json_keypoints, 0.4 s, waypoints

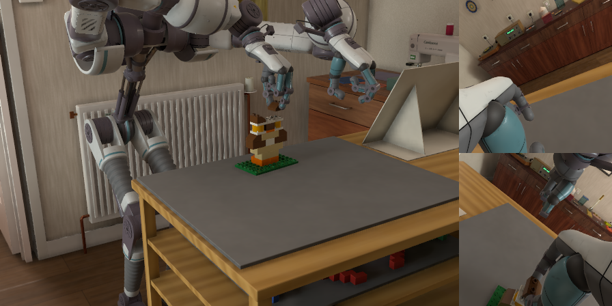R 647 99 190, 0 -1 -100, 100 1 0, 12, tips 21 35 152, 24 81 154, 9 55 79. L 865 166 219, -1 0 -100, -98 -18 1, 24, tips 24 -27 133, 25 -89 135, 9 -54 92. Base. Camera 1788 -888 546, -77 55 -32, 59 81 -2
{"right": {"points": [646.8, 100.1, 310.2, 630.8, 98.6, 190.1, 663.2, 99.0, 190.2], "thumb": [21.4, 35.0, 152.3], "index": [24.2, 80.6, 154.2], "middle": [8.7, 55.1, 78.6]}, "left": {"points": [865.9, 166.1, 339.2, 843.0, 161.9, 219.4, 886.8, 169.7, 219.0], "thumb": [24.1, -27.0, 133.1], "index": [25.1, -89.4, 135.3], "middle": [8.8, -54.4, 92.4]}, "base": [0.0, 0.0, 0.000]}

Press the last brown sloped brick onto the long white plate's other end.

{"right": {"points": [646.6, 98.9, 295.2, 637.5, 98.7, 175.1, 657.5, 99.0, 175.3], "thumb": [23.6, 56.7, 146.0], "index": [27.0, 58.9, 146.8], "middle": [8.7, 55.1, 78.5]}, "left": {"points": [865.2, 164.6, 339.6, 842.5, 160.5, 219.7, 886.5, 168.3, 219.5], "thumb": [24.2, -26.3, 133.7], "index": [25.1, -89.3, 135.3], "middle": [8.8, -54.4, 91.8]}, "base": [0.1, -0.1, 0.000]}
